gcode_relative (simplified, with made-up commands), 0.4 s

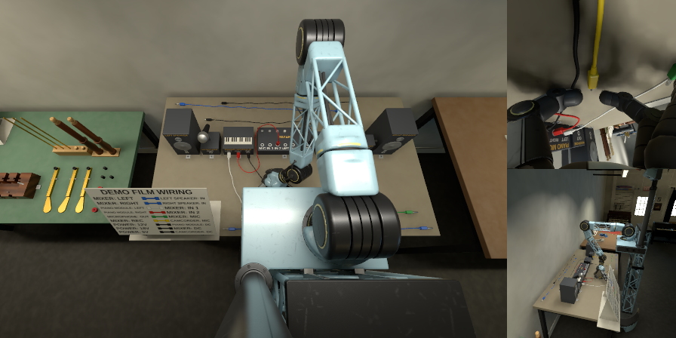R 337 165 11, 5 53 -85, -88 42 21, 24, tips 0 -25 157, 30 124 157, 0 22 160, -30 124 157. Base. Head 0 69. Camera -4 204 1114, 36 0 -93, 0 -100 0

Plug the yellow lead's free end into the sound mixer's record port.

G91 G1 X-10.7 Y-20.6 Z-1.7 A-1.2 B-2.9 C-0.1 S28.6
M100 (thumb) 0.0 1.4 0.7
